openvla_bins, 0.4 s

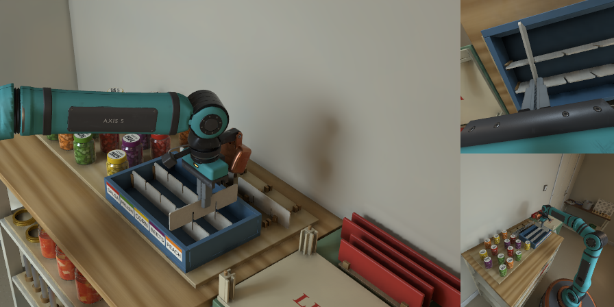R -59 108 1399, -3 85 53, -63 -43 65, 2. Camera 946, 3 -85 -53

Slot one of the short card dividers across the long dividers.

127 151 143 128 128 128 0
